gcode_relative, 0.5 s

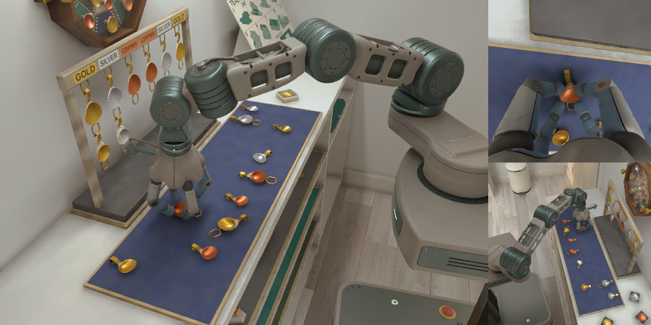R 611 129 37, 8 -10 -99, -71 -71 1, 32, tips 0 -26 157, 25 0 157, 0 25 157, -25 0 157. Base. Camera 287 772 631, 22 -79 -57, -97 -26 -2

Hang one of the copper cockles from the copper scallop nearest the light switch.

G91 G1 X0.0 Y0.0 Z0.0 A0.0 B0.0 C0.0 S19.4
M100 (thumb) 0.0 4.6 -2.8
M100 (index) -9.3 0.0 -4.3
M100 (middle) 0.0 -7.9 -4.3
M100 (ring) 9.6 0.0 -4.4
